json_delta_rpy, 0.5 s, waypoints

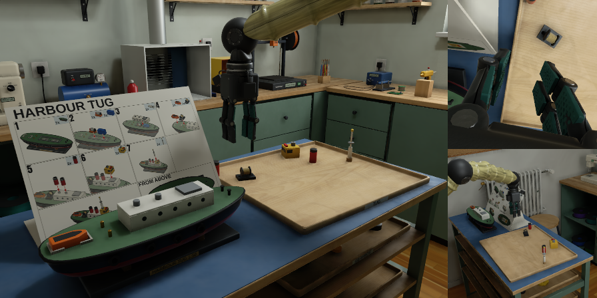R 804 -443 157, 0 1 -100, -49 -87 -1, 44. Camera 363 333 407, 50 -80 -31, -85 -53 -1

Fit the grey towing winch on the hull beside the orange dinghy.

{"arm": {"position": {"x": 15.5, "y": -64.9, "z": -62.6}, "rotation": {"roll": -0.7, "pitch": 0.4, "yaw": -14.2}}}
